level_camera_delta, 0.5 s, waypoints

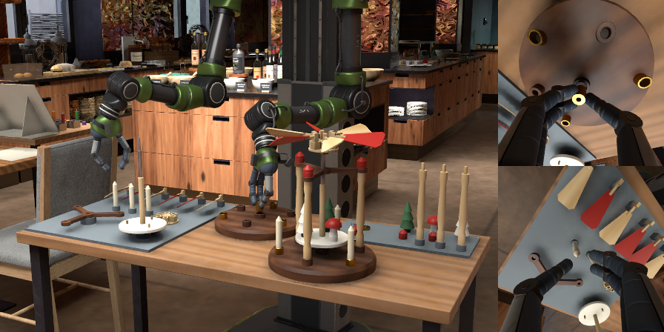R -403 402 1927, 13 99 4, 95 -14 29, 24, tips 0 -21 145, 12 20 146, -12 20 146. L 26 473 1765, -14 99 3, 37 8 -93, 8, tips 0 13 144, 12 -13 145, -12 -11 145. Base. Camera 539, 0 21 98, 100 1 0

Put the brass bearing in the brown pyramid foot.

R500500500500500500501t500500500i500500500m500500500 L499513500501500497492t500484493i500516492m500513494 B500500500
